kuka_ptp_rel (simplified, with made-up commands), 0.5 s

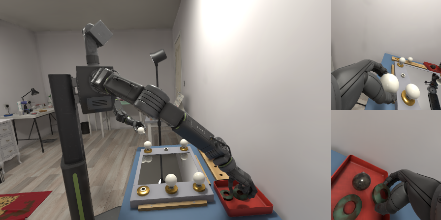R joints 52 73 -94 63 49 -28 79, 445 -644 66, 0 0 -100, 63 -78 0, 47, tips 12 9 104, 20 68 105, 5 69 105, -9 35 47, -18 35 43. L joints 54 58 -118 131 -45 -39 164, 314 50 147, -1 -82 -58, -100 1 0, 43, tips 13 -10 104, 21 -65 105, 4 -65 105, -8 -36 47, -18 -35 43. Torso joints 823. Base. Camera -45 -953 506, 48 85 -20, 87 -50 -4

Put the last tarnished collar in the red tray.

R: PTP_REL {A1 -1.89, A2 -2.53, A3 0.00, A4 -2.92, A5 -1.30, A6 1.55, A7 2.01}
R: GRIP(32.2)
L: GRIP(27.8)
